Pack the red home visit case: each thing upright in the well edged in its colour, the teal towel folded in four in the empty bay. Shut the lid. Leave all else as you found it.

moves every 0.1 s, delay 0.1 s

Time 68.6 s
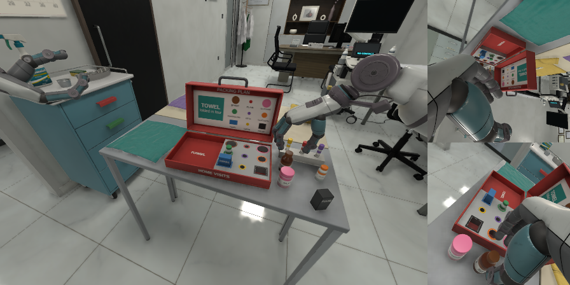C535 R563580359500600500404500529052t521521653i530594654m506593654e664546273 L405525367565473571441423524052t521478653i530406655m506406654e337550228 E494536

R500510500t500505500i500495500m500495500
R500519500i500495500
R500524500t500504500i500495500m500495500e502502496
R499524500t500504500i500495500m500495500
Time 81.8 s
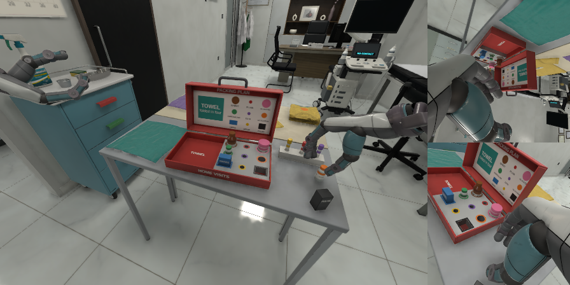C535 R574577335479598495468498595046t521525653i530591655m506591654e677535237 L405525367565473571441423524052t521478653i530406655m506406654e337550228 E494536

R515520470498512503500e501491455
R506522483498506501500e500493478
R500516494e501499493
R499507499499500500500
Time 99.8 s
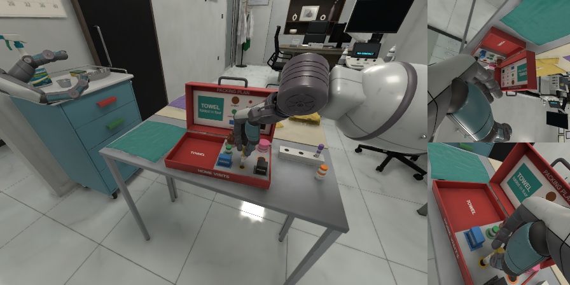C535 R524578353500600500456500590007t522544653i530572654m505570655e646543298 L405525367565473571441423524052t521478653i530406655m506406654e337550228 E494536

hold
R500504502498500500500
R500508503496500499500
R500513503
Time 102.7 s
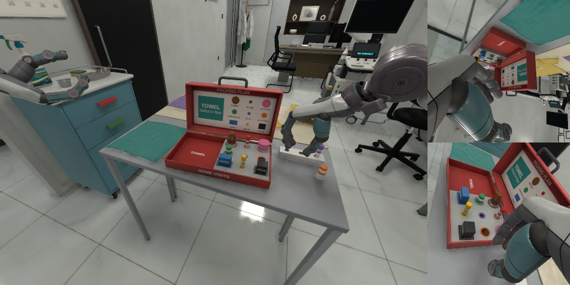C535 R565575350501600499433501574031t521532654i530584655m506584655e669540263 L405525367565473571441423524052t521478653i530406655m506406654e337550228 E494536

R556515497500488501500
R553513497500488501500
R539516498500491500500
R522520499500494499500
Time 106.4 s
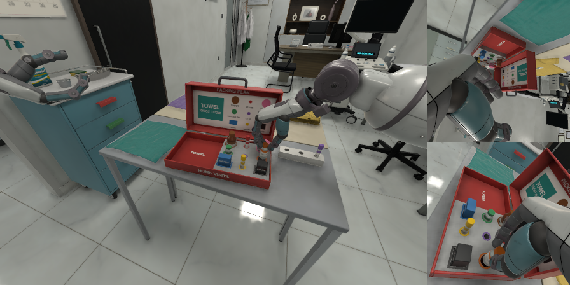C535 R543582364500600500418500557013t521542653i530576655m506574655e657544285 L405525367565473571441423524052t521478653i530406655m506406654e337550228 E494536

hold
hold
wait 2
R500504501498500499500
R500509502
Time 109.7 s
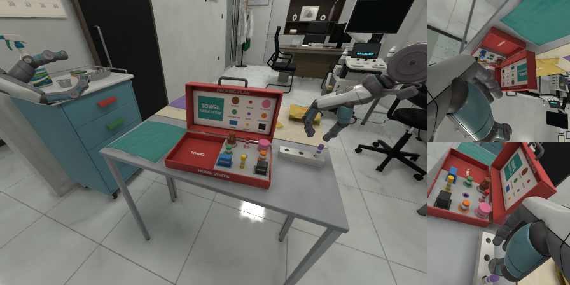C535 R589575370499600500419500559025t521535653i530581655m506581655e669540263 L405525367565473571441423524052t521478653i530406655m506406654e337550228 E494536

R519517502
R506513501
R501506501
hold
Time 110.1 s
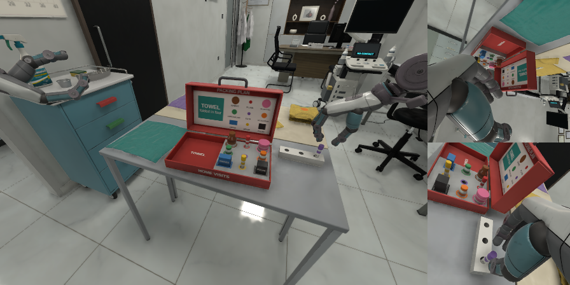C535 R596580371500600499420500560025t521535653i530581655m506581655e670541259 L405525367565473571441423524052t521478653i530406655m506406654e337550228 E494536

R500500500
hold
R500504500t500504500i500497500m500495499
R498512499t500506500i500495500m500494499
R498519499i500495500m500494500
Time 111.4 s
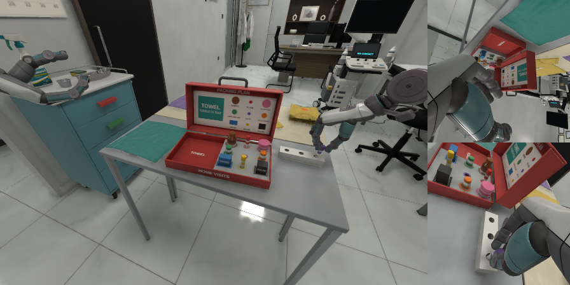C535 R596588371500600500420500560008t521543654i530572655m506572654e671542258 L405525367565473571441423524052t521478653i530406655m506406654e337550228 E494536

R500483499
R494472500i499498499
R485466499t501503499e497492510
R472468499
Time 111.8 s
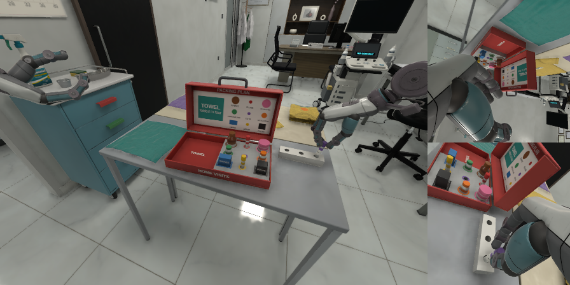C535 R595582370500600500420500560008t521544653i530573654m505572654e671542259 L405525367565473571441423524052t521478653i530406655m506406654e337550228 E494536

R460475498500499500500
R451482498
R448484499500498500500
R447486499
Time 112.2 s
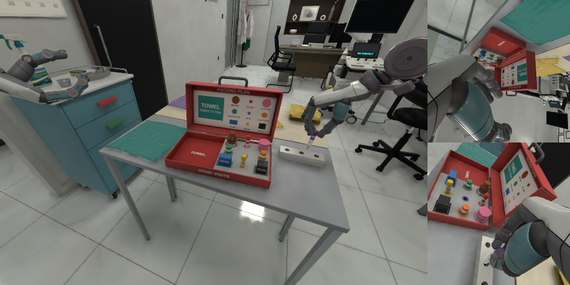C535 R581571369500600500419500559008t521544653i530573655m505572654e668539266 L405525367564473571441423524052t521478653i530406655m506406654e337550228 E494536

R446489499
R446494499500499501500e483498531
R446498499e482499531
R447502500e480498531
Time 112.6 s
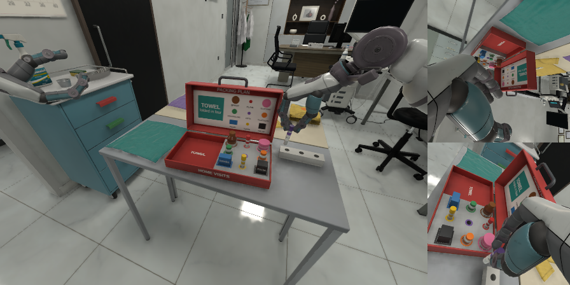C535 R559567368500600500418501558008t522544653i530573655m505572654e661540279 L405525367565473571441423524052t521478653i530406655m506406654e337550228 E494536

R447507500500499500500
R449510501
R453517500
R464520500
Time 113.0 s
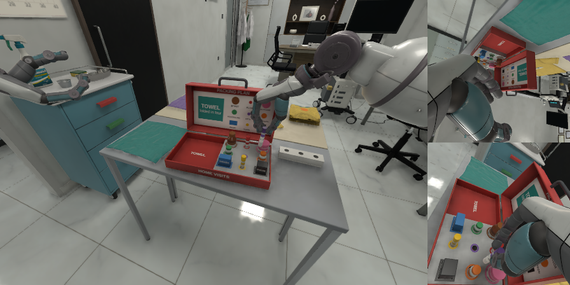C535 R538570368501600499418501557008t522544653i530573655m505572654e652541292 L405526367564473571441423524052t521478653i530406655m506406654e337550228 E494536

R480523500501499501500
R493519500e499505501
hold
hold
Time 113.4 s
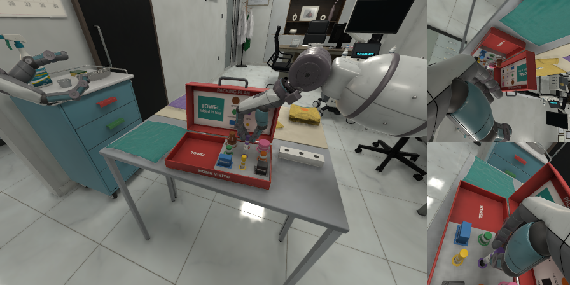C535 R528578367500600500417500556008t522544653i530573655m505572654e647544297 L405526367564473571441423524052t521478653i530406655m506406654e337550228 E494536

R500500500t500502499i500497499
hold
hold
hold
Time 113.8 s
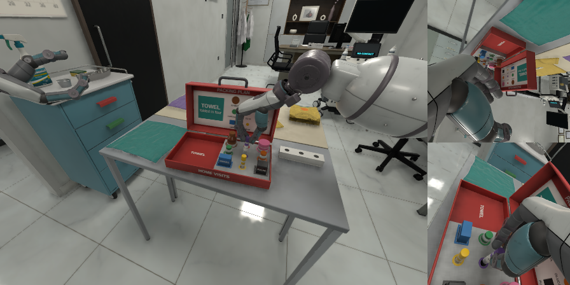C535 R528578367500600500417500556008t521544653i530573655m505572654e647544297 L405525367564473571441423524052t521478653i530406655m506406654e337550228 E494536

R500501500499500498500
R499503501499500497500
R498505501499500497500
R498507501499500497500
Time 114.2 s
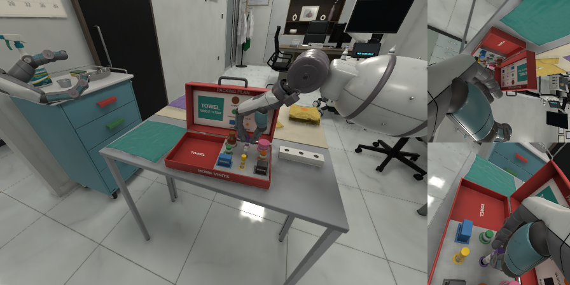C535 R528579368502600499417502556008t521544653i530573654m505572654e646544298 L405525367565473571441423524052t521478653i530406655m506406654e337550228 E494536

R499510500
R500514500
R501517500
R501517500
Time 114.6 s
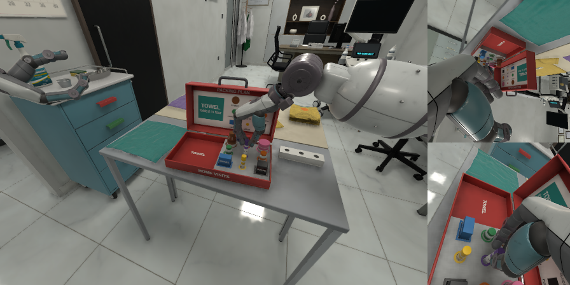C535 R528582368505600499417505556008t521544653i530573654m505572654e645545299 L405525367564473571441423524052t521478653i530406655m506406654e337550228 E494536

R500511500
hold
hold
hold
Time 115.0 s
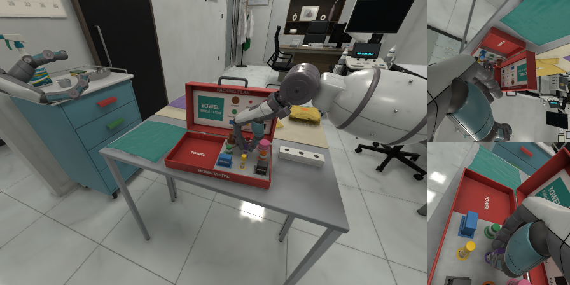C535 R528587368504600499417504556008t521544653i530572654m505572654e646547298 L405525367565473571441423524052t521478653i530406655m506406654e337550228 E494536

hold
R500501500t500501500i500499500 L504507496498497497500
R500502500t500499500i500500501 L507515492496494494500
Ri500501500m500501500 L511524487493491490500
Rt500499500 L514528484491490488500
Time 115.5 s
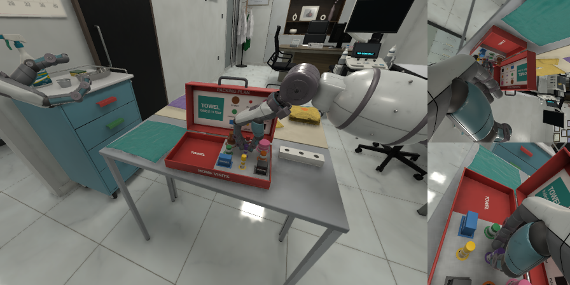C535 R528587368504600499417504556009t521543653i530573655m505572654e646547298 L406528366561472575437426523052t521478653i530406655m506406654e336550224 E494536

Rt500499500i500501499m500502500 L516531483490489487500
R500499501t500499500i500502500m500502500 L516531483490488486500
R500494500t500495500i500505500m500506500 L515531483490488486500
R499488500t500491500i500509500m500510500 L515531484490488487500
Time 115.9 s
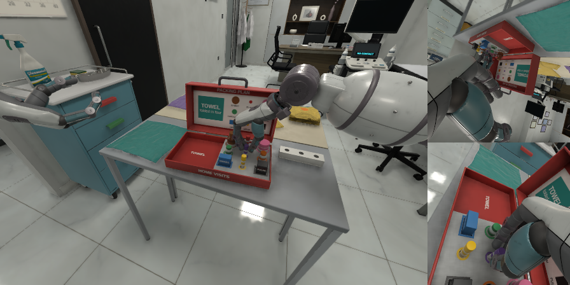C535 R528587368504600499417504556012t521542653i530574654m505573654e646547298 L411539361543473586422441520052t521478653i530406655m506406654e334548212 E494536

R497482501t500488500i500511500m500512500 L514530486490489487500
R494480502500502500500t500488500i500512500m500512500e496489506 L514528488489489487500
R485483504500505500500t500488500i500511500m500511500 L512527490489489487500
R476489505500508500500i500509500m500509500 L511525492489489488500
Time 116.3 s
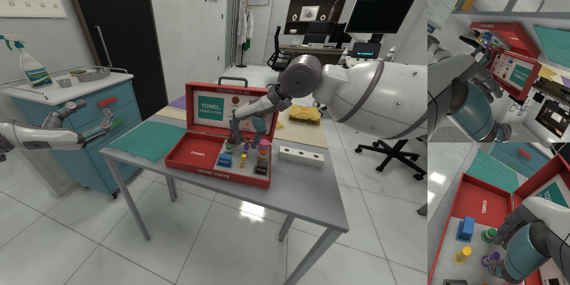C535 R527581368504600499418504557035t521530653i530585654m505586654e645544300 L416551355523479595409460513052t521478653i530406655m506406654e334546204 E494536

R469494507500510500500 L510524495488489488500
R469496508500511500500 L509522498488489488500
R472497507501510500500 L507518499489490489500
R476497506501509501500 L506515500490492491500
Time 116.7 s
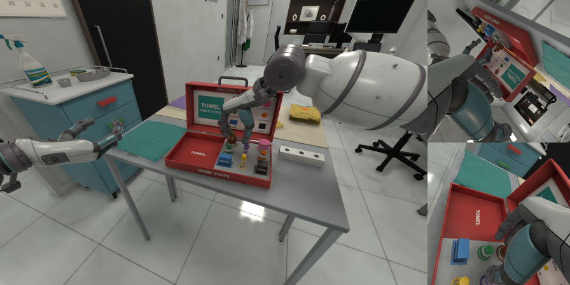C535 R516578370504600498426505567051t521523653i530594654m505595654e637542307 L420561353504492600403478502052t521478653i530406655m506406654e334546204 E494536

R478497505501508501500e483495514 L504513501490492491500
R475497506501509501500 L505515504489492490500
R471497507501510500500 L504517506487490489500
R468498508501511500500 L502516509486490489500
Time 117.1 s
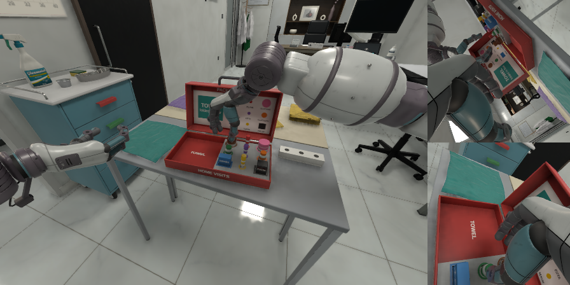C535 R506576372503600498435503576052t521522653i530594654m505595654e629541314 L421568354492506600401491493052t521478653i530406655m506406654e334545208 E494536

R468496508501511500500 L501514511486490489500
R470496508501511500500e469493519 L500512514486490489500e503505521
R470497507501511500500e469493518 L500510516486490488500e504507522
R470499508501511500500e468493517 L498510518485491488500
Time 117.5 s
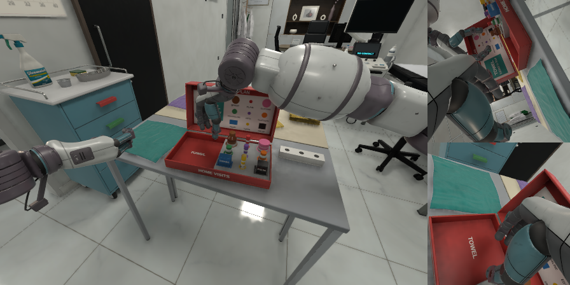C535 R494575375503600498447503585052t521522653i530594654m505595654e616539322 L421574358481526595402505479052t521478653i530406655m506406654e335546215 E494536

R471500508501511501500 L497508520485491489500
R473501509501511501500 L496506523485491489500
R475502510500511500500 L495505525485491489500
R477504511500511500500 L493504527485491489500
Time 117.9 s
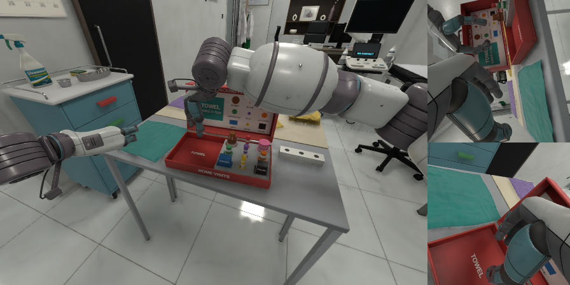C535 R482575378502600499461502592052t521522653i530594654m505595654e604538328 L420579366475548584408514464052t521478653i530406655m506406654e336547225 E494536

R477504511501511500500 L492504529485491489500
R479506511501511500500 L492503530485492489500
R480507511501511500500e471498509 L492502530485492489500
R481509512501511500500 L491503530485491489500e511493531
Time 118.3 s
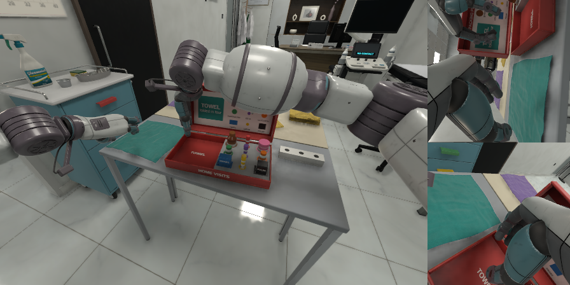C535 R473577382502600498476502597052t521522653i530594654m505595654e591538332 L416582377475568569416520450052t521478653i530406655m506406654e339546237 E494536

R482509513501511500500 L491503530485491489500
R483510513501511500500 L490503530485491490500
R484511513501512501500 L490503530486491490500
R483511513501511501500 L491504531486491489500
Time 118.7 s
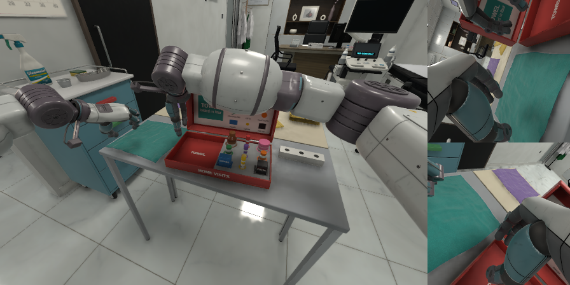C535 R466580387501600498489502599052t521522653i530594654m505595654e580538335 L413583386479583552425521438052t521478653i530406655m506406654e343544249 E494536

R483511513501511500500 L491504531486491489500
R483510513501511500500 L491505531485491489500e518497531
R483511513501511500500 L490505531485491489500e520496532
R484511513501511500500 L490504531486490490500
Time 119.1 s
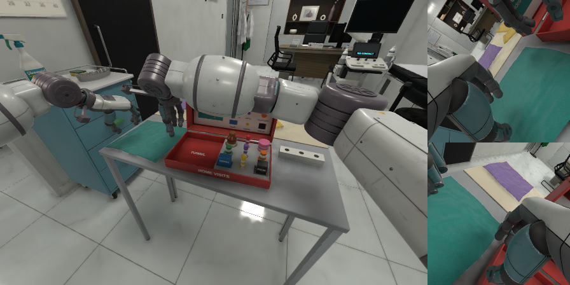C535 R458584392500600499507501600052t521522653i530594654m505595654e569540336 L409586399489595529438517424052t521478653i530406655m506406654e350544262 E494536

R484510513501510500500 L490505530486490490500
R486509511501509500500 L489506530486490490500
R488507509501508500500 L490506529487491490500
R491506507501506500500 L492505523490493493500
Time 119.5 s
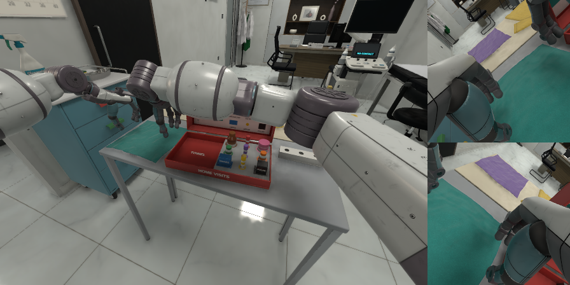C535 R452589397500600499521501598052t521522653i530594654m505595654e557542336 L405589410502600509451509413052t521478653i530406655m506406654e359544276 E494536

R493503505501505500500 L495503516493494495500
R497502503e494497500 L497501508
L499499503499499499500
hold
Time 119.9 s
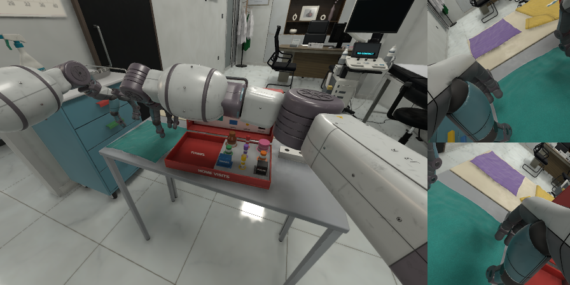C535 R449591399500600500528500596052t521522653i530594654m505595654e551543336 L403590417511599498459503409052t521478653i530406655m506406654e366545284 E494536

hold
R501502500 L501503500
R503511500 L502512501e500500500
R505521500 L503522502e502506502
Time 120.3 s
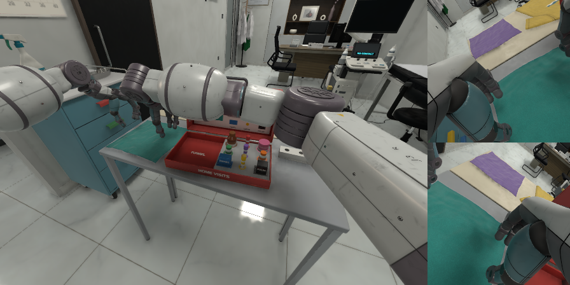C535 R449591400500600500528499596052t521522653i530594654m505595654e552542336 L403590417511599498458503409052t521478653i530406655m506406654e366545285 E494536

R504529500 L503527502e502510501
R501529501 L502528501
R500524500 L499522500
R500514500 L499516500
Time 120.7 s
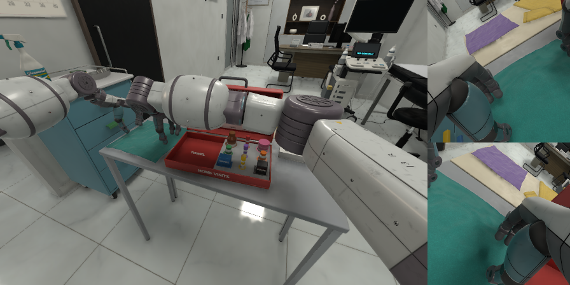C535 R450600400500600500528500596052t521522653i530594654m505595654e553547336 L404599418511599498458503409052t521478653i530406655m506406654e367548285 E494536

R500507499
hold
Rt501499500 L500501500
hold
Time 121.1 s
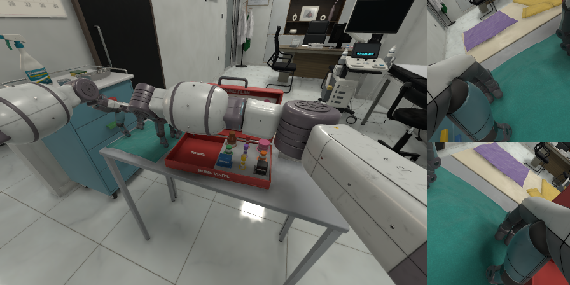C535 R450604400500600501528499596051t521523653i530594654m505595654e553549336 L404603418511599498458503409052t521478653i530406655m506406654e367550285 E494536

Rm501499501
Rt501498501
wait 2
L499502500
hold
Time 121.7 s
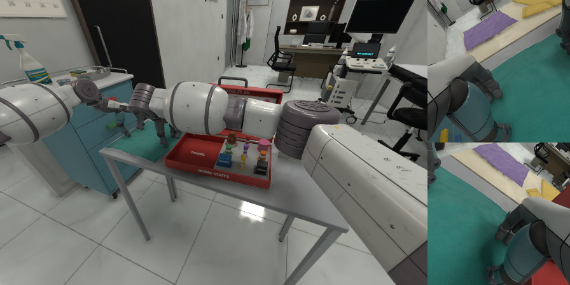C535 R451604400500600501528499596052t521522653i530594654m506594655e553549336 L404604418511599498458503409052t521478653i530406655m506406654e367550285 E494536

Rm500501500
hold
L500501501
Rt500498500m499501500
Rt500503500i500497500m499496500 L500502501t500497500i500503500m500503500
R499504500t500505500i500495500m500495500 L500503500t500495500i500505500m500505500
hold
R499504501t500505500i500495500m500495500 Lt500496500i500505500m500505500
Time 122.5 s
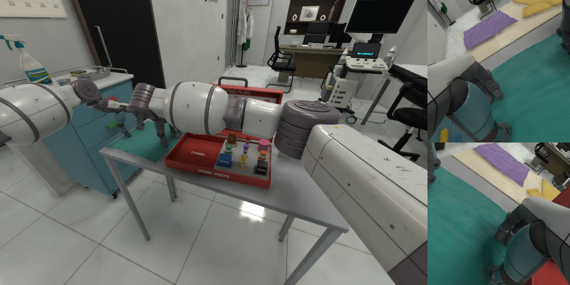C535 R450604400500600500528500596048t521523653i530592654m506591654e553549336 L404604418511599498458503409048t522477653i530409655m506408654e367551285 E494536

Rt500505500i500496500m500495500 Lt500496500i500505500m500504500
Ri500496500m500495500 Li500505500m500504500
Rt501506500i500496500m500495500 Lt500496500i500505500m500504500
Rt501506500i500496500m500495500 Lt500496500i500505500m500504500
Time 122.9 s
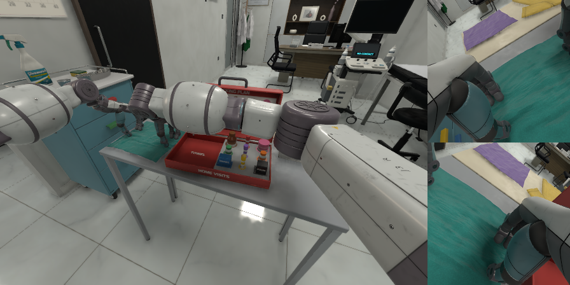C535 R450604400500600500528500596039t520527654i530586654m506586654e553550336 L404604418511599498458503409038t522473653i530415655m506414654e367551285 E494536

Rt501506499i500496500m500495500 Lt500496500i500505500m500504500
Rt501507499i500496500m500495500 Lt499496500i500505500m500504500
Ri500496500m500495500 Lt499496500i500505500m500504500
Rt500504500i500495500m500495500 Lt499495500i500505500m500504500
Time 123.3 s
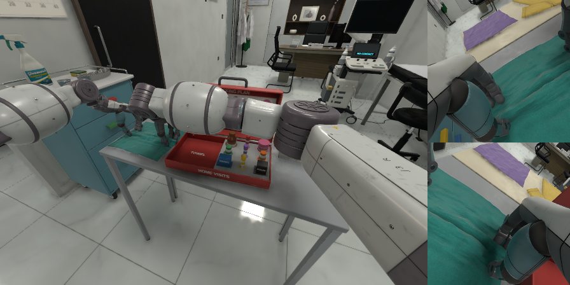C535 R450604400500600500528500596029t521532653i530582654m506580654e553550336 L404604418511599498458503409029t522469653i530421655m506418654e367551285 E494536

Rt500503500i500495500m500496500 Lt500495500i500505500m500504500
Rt500504500i500495500m500496500 Lt500495500i500505500m500504500
Rt500505500i500495500m500496500 Lt500495500i500505500m500504500
Ri500495500m500496500 Lt500495500i500506500m500504500
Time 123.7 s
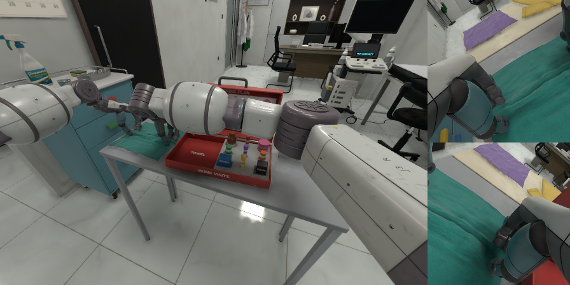C535 R450604400500600500528500596020t521535653i530576655m506574654e553550336 L404604418511599498458503409019t522464653i530427655m506423654e367551285 E494536

Rt500505500i500495500m500496500 Lt500495500i500506500m500504501
Rt500506500i500495500m500495500 Lt500495500i500506500m500504501
Ri500495500m500495500 Lt500495500i500506499m500504500
Rt500507500i500494500m500495500 Lt500495500i500506499m499505500
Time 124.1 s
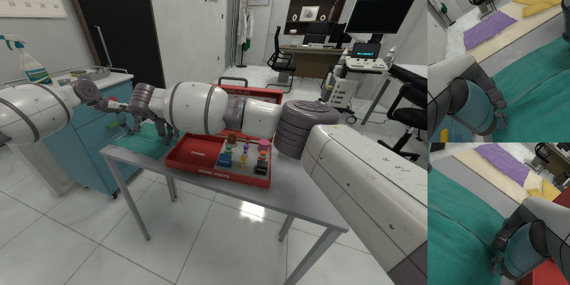C535 R450604400500600500528500596011t521538654i530570655m506569654e553550336 L404604418511599498458503409007t522458653i530433655m506428654e367551285 E494536

Rt501507500i500494500m500495500 Lt500495500i500505499m499505500
Rt501508499i500493499m500495500 Lt500494499m500505500
Rt501509499m500495500 L499504501t499497499m500505500
Rt501510497i500494498m500497498 Li500502499m500506500
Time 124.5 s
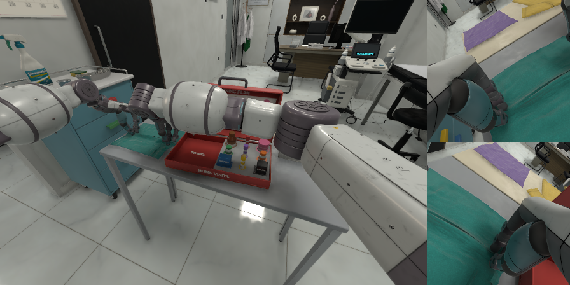C535 R450603400500600500528500596004t521541654i530566656m506565655e553550336 L404604418511599499458503409001t522456654i530436655m505433655e367551285 E494536

Rt502520494i499488496m500495497 Lt499496499m500501499
Rt503529489i499481492m501491495 Lt501486496i500508497m501502498
Rt503530489i498480492 Lt502477492i499514494m501505496
Lt502471489i499519492m501508496
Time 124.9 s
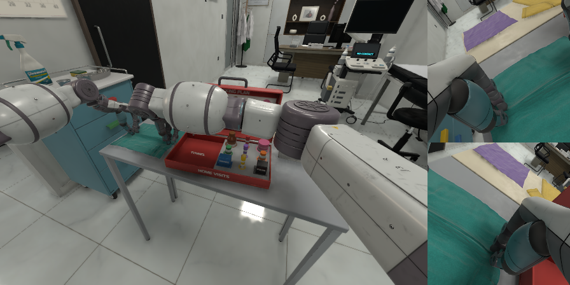C535 R450603400500600501528499596000t521544654i528563655m506562654e553550336 L404604418511599498458503409000t522456654i530436655m506435654e367551285 E494536

Ri501481492 Lt502472489
Ri493486493
R500502500m500492496 L499502501
R501497500i496483492 L499497501
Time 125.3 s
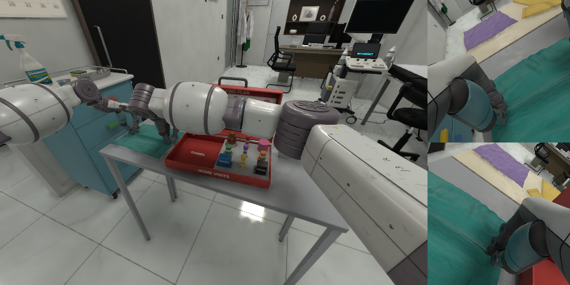C535 R450603400500600501528499596000t519547653i532561655m506561654e552550336 L404603418511599498458503409000t522454654i529437655m506436654e367551285 E494536

R501489500 L499489501
R501479500e501487501 L498479501
R501477500t503527489e500486501 L499477500i499519492
R501485499i493485493e500491501 L499485499
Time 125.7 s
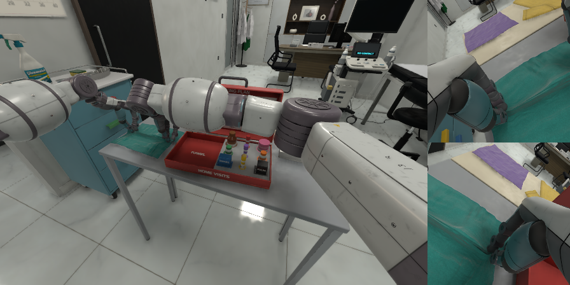C535 R450599400500600500528500596000t523547654i536560654m505560653e553547336 L404600418511599498458503409000t522454653i529437655m506438653e367549285 E494536

hold
L499502501i496515493m500506497
hold
R500500500
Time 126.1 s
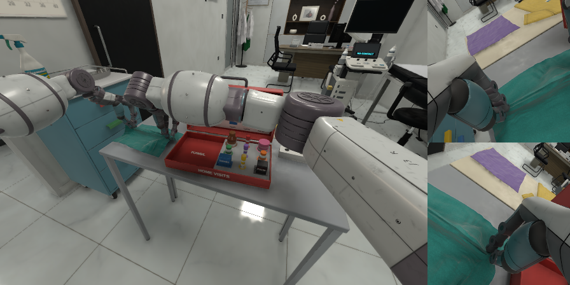C535 R450596400500600501528499596000t523547654i538560654m505559653e553545336 L404596418511599498458503409000t522450652i534441654m506438653e367547285 E494536

hold
R501492503501500499500 L501492502501500500500
R502481508502499498500 L501481506502499499500e501490502
R504466514503498496500 L502465511503498497500e503485503
